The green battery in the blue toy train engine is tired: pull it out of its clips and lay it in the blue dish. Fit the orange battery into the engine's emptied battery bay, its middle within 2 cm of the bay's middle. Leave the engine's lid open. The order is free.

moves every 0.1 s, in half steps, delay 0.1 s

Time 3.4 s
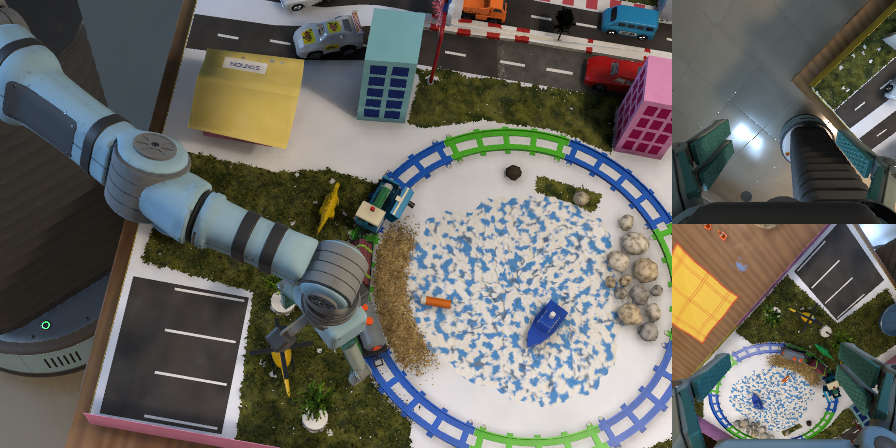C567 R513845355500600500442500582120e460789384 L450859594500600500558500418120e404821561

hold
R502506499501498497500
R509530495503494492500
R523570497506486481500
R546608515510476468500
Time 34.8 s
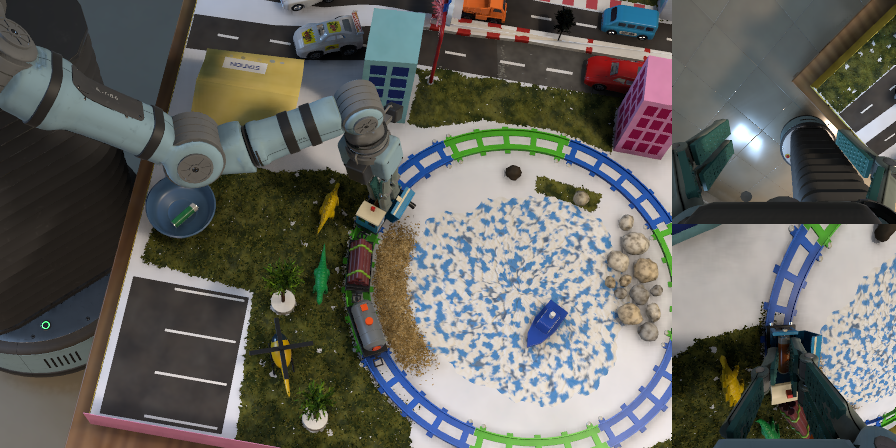C567 R537901432521597488584475452013e467851424 L450867594500600500558500418120e404828561

R496508502
R496508502
R496508502
hold
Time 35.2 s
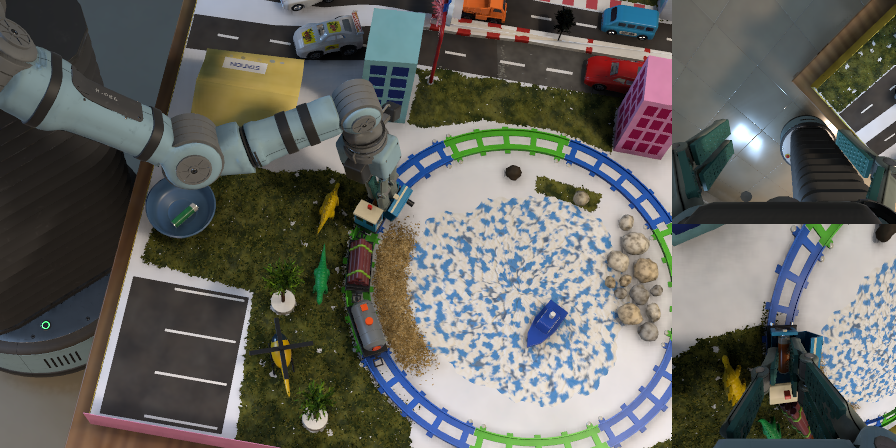C567 R536901432522597488584475452013e466852424 L450867594500600500558500418120e404828561

hold
R502502499500500500500
hold
hold
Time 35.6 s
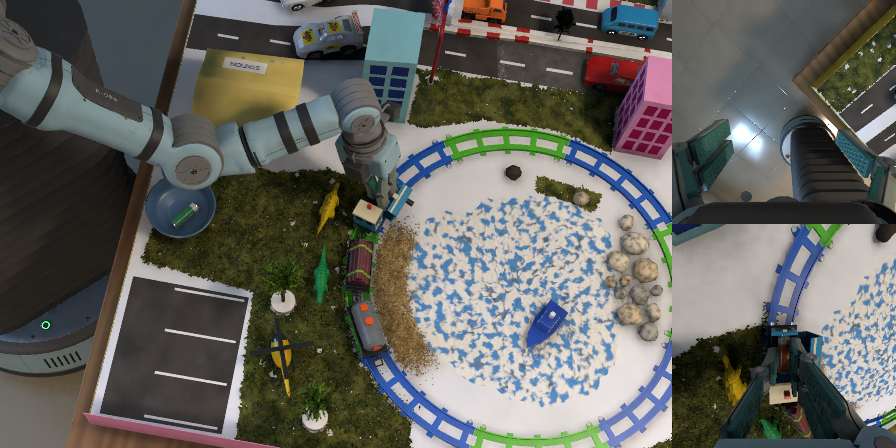C567 R536901432522597487584475452013e466852424 L450867594500600500558500418120e404828561

hold
hold
R500500500
hold
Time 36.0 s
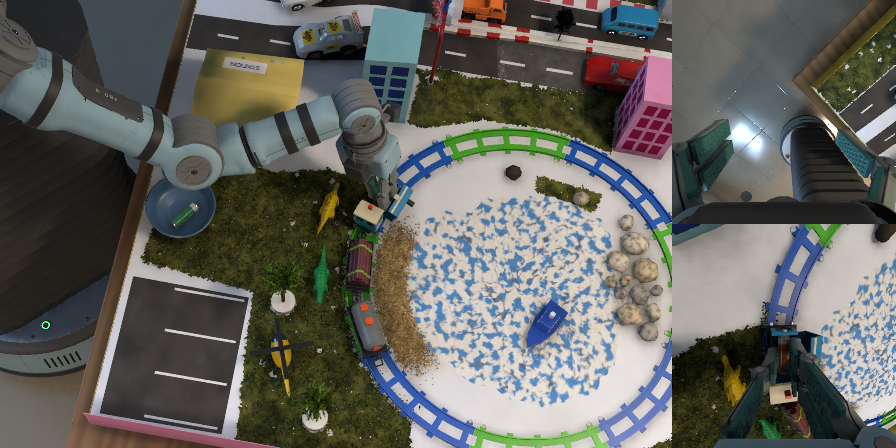C567 R536901432522597487584475452013e466852424 L450867594500600500558500418120e404828561

hold
hold
R500500500500500500510
R500500500500500500504
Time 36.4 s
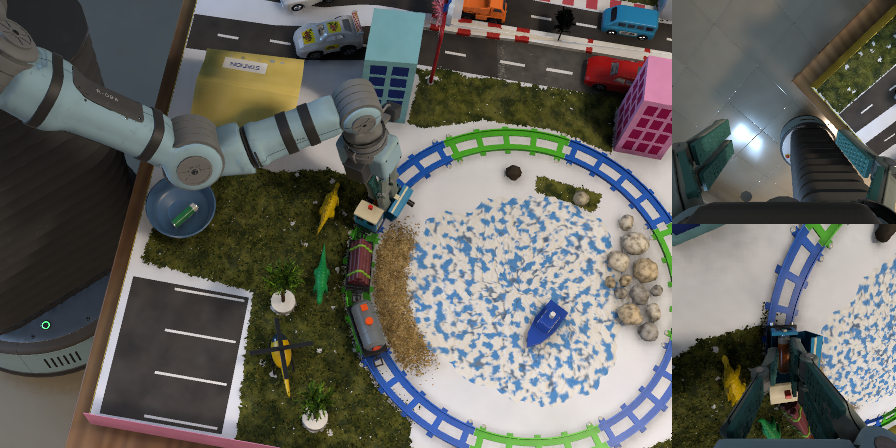C567 R536901432522597487584475452013e466852424 L450867594500600500558500418120e404828561

hold
hold
hold
hold
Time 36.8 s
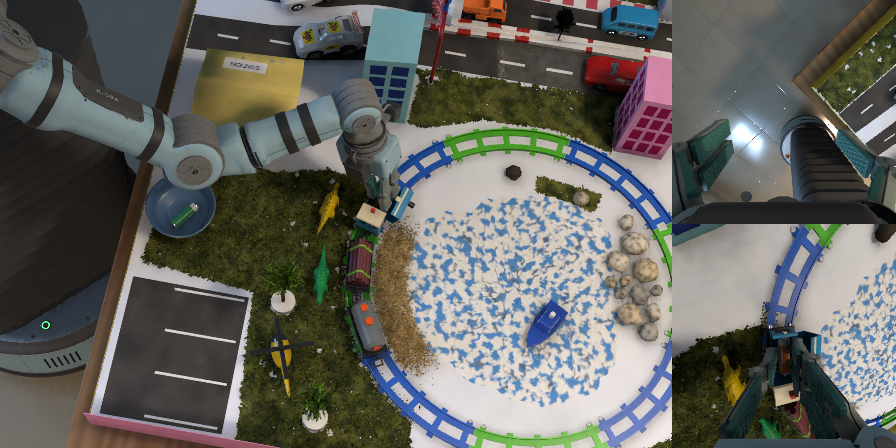C567 R536900432522597487584475452017e466852424 L450867594500600500558500418120e404828561

hold
R500504500
R502506499501500502500
R501504497
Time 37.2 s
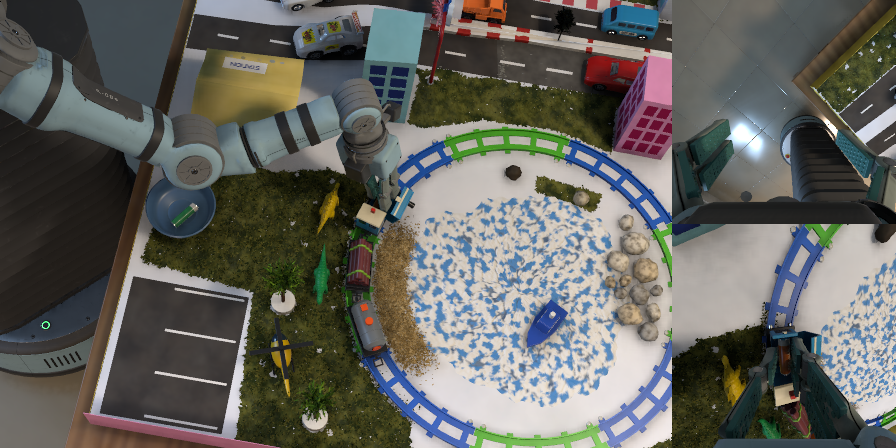C567 R536901432522597488584475452017e466852424 L450867594500600500558500418120e404828561

R503500496
R501494497
R497484499499500498500
R491468505500500496500
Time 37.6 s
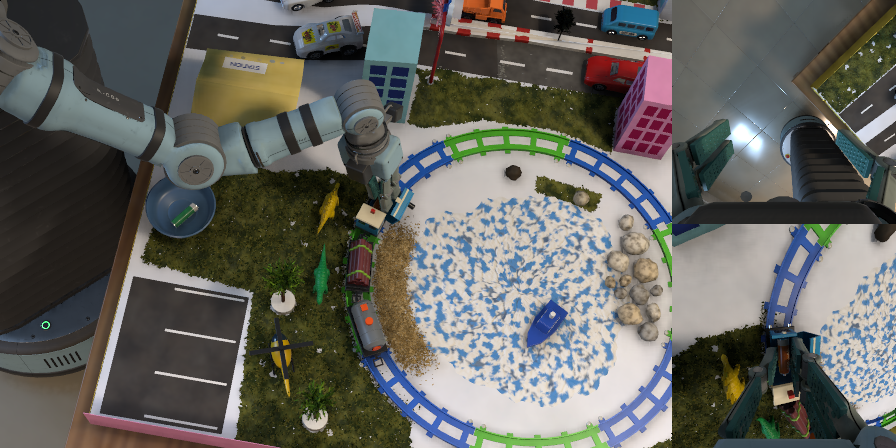C567 R537900432521597488584476452017e467851424 L450867594500600500558500418120e404828561

R486454507500500491500
R480442508497500481500
R475434508493500474500
R471438510491500469500
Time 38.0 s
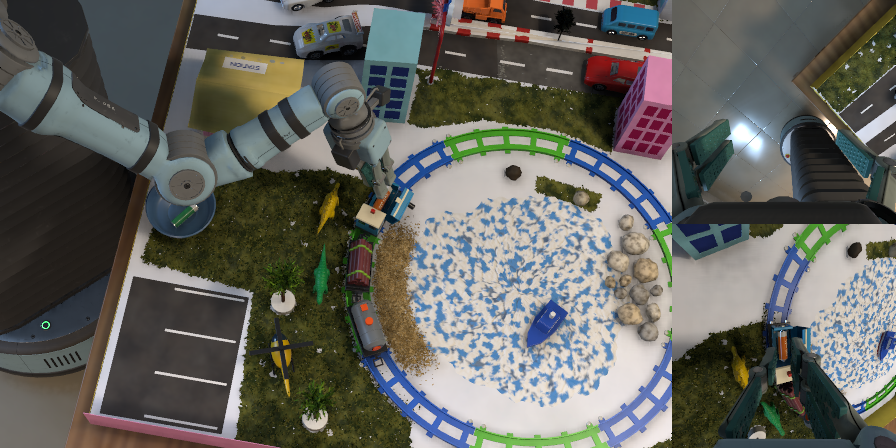C567 R533889434532594486581465452017e464854419 L450867594500600500558500418120e404828561

R470448511489500470500
R471458510490500471500
R477470507492500475500
R484480504494500480500
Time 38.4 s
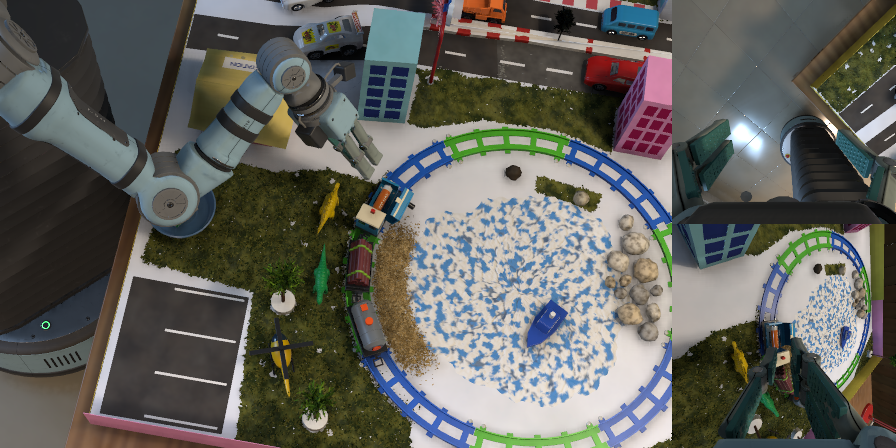C567 R527878436553582480570444456017e457859413 L450867594500600500558500418120e404828561

R488488504494500485500
R495494503
hold
hold
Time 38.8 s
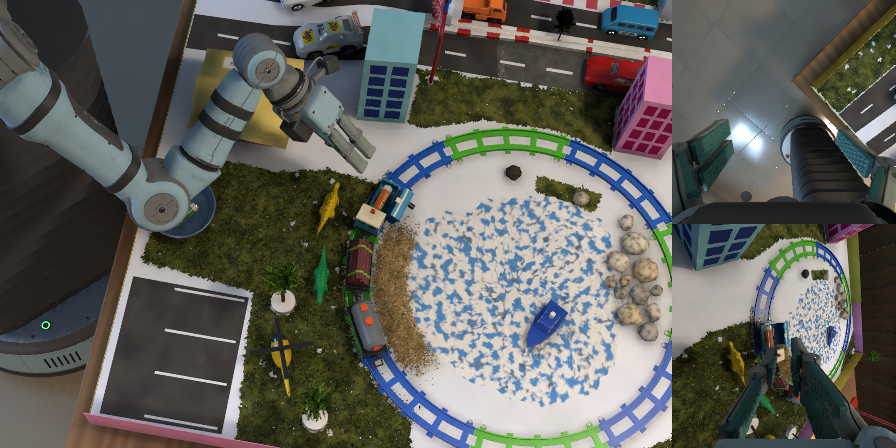C567 R525875436560576478565437458017e454862412 L450867594500600500558500418120e404828561

hold
R499500498500500500540
R499500498500500500540
R500500500500500500540
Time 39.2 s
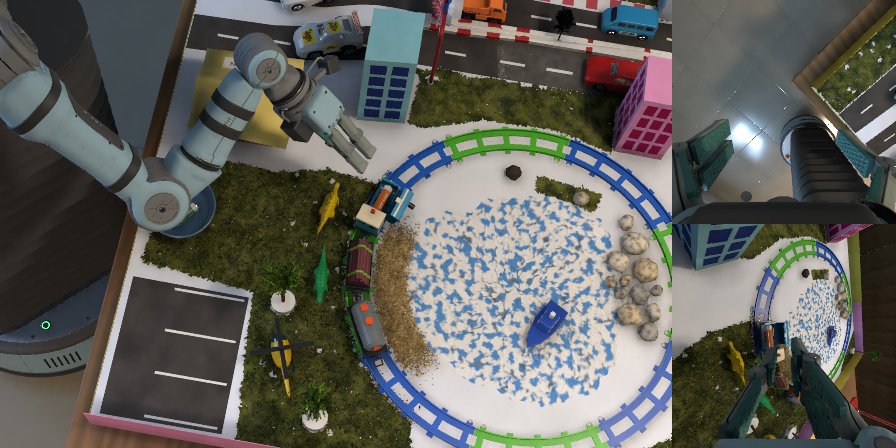C567 R525876436560577478565437458021e454862412 L450867594500600500558500418120e404828561

R500498500500500500540
R498498501500500500540
R498500501500500500540
R500500500500500500538
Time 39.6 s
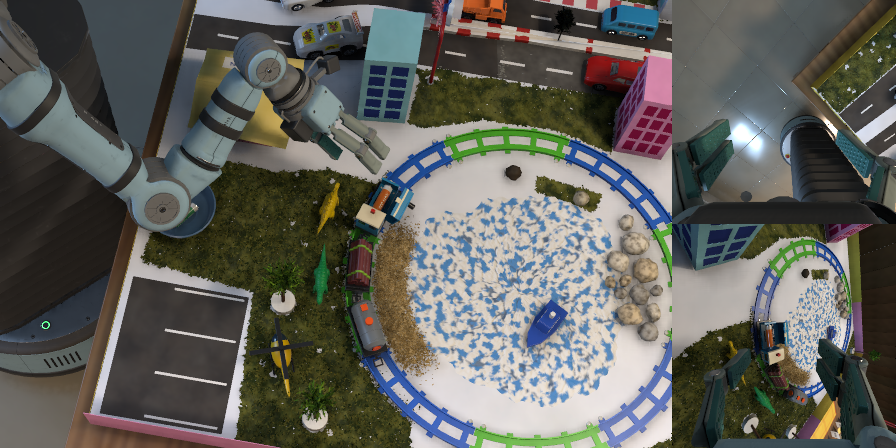C567 R525875436560577478565437458091e454862412 L450867594500600500558500418120e404828561

hold
hold
hold
hold
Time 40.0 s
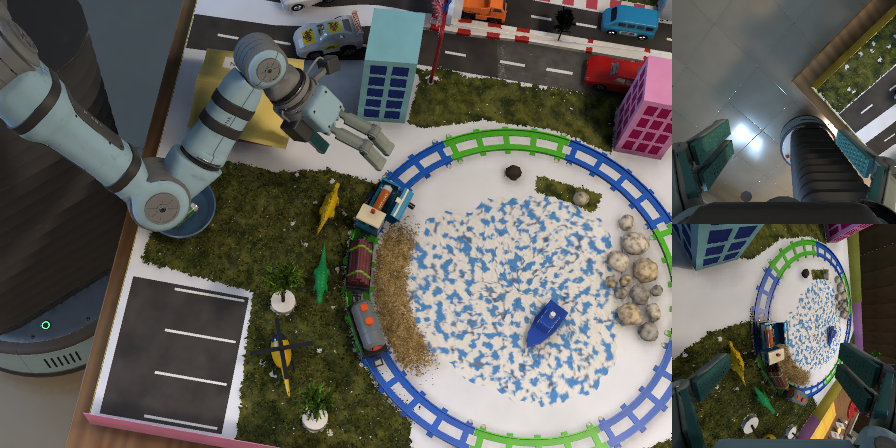C567 R525875436560577478565437458120e454862412 L450867594500600500558500418120e404828561

hold
hold
hold
hold
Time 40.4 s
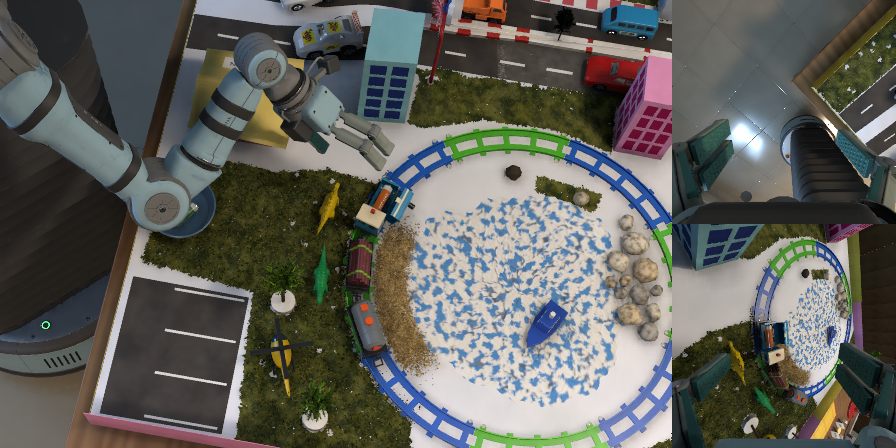C567 R525875436560577478565437458120e454862412 L450867594500600500558500418120e404828561

hold
hold
hold
hold
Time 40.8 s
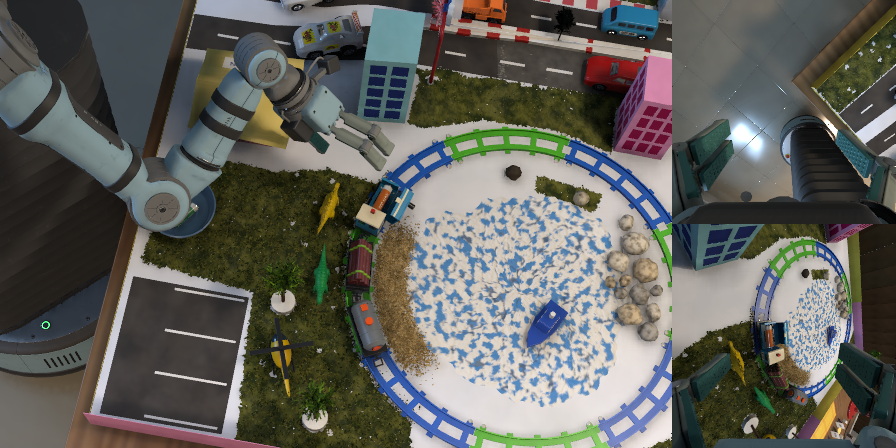C567 R525875436560577478565437458120e454862412 L450867594500600500558500418120e404828561

done
